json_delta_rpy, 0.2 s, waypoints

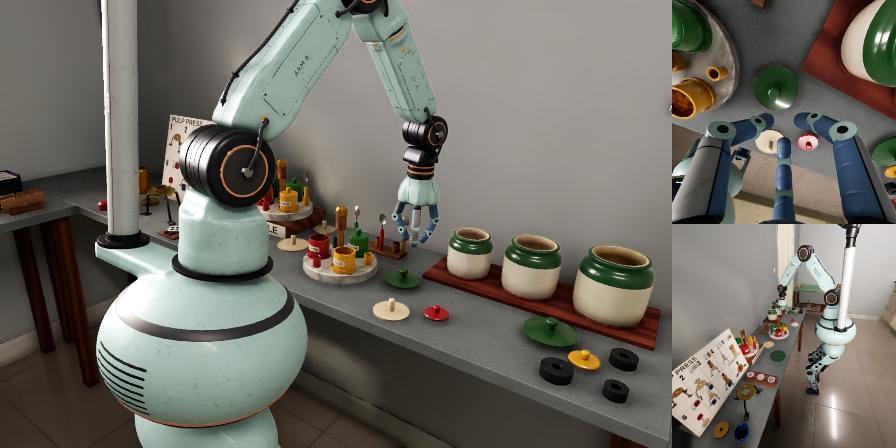R 428 -125 891, 0 1 -100, -8 -100 -1, 28, tips 0 -22 147, 19 11 147, -19 11 147. Base. Camera -534 -571 1322, 77 53 -36, 58 -82 2

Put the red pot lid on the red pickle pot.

{"arm": {"position": {"x": -35.6, "y": -50.5, "z": -22.0}, "rotation": {"roll": -0.5, "pitch": 0.0, "yaw": -10.5}, "thumb": {"thumb_x": 0.0, "thumb_y": -0.6, "thumb_z": -0.8}, "index": {"index_x": -0.1, "index_y": -0.1, "index_z": 0.0}, "middle": {"middle_x": 0.2, "middle_y": -0.7, "middle_z": -0.7}}, "base": {"forward": -0.1, "left": 0.2, "turn_left": 0.0}}
